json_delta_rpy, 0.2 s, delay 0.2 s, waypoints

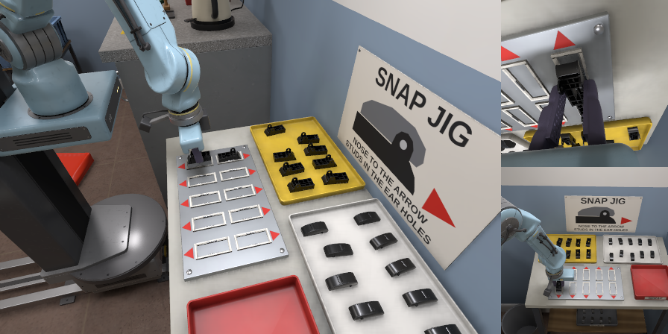R 418 -297 42, 9 0 -100, 0 100 0, 21. Camera 431 -810 442, 16 72 -68, 97 -23 -2

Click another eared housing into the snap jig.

{"arm": {"position": {"x": -1.0, "y": 0.9, "z": -17.5}, "grip": 0.00}}
